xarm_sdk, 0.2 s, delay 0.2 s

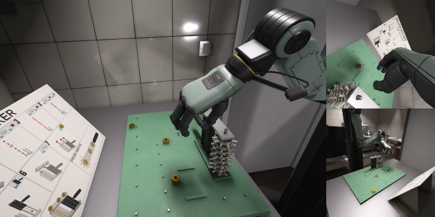R 554 139 187, 10 -35 -93, 97 25 1, 38, tips 19 27 149, 30 84 150, 8 85 150, -13 48 80. Base. Camera 631 481 422, 2 -89 -46, -100 0 -4
arm.set_servo_cartesian([553.7, 138.9, 186.8, 179.6, 21.5, 104.5])
arm.set_gripper_position(282)
arm.move_thumb(19.5, 27.2, 148.6)
arm.move_index(30.3, 84.2, 150.0)
arm.move_middle(8.2, 84.7, 149.7)
arm.move_ring(-13.4, 47.9, 80.0)
base.move(0.0, 0.0, 0.0)

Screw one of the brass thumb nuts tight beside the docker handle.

arm.set_servo_cartesian([569.4, 149.7, 158.4, 180.2, 15.7, 107.5])
arm.set_gripper_position(207)
arm.move_thumb(19.6, 35.8, 147.1)
arm.move_index(30.3, 79.2, 148.8)
arm.move_middle(8.2, 79.9, 148.5)
arm.move_ring(-13.5, 48.7, 77.4)
base.move(0.1, 0.0, 0.0)
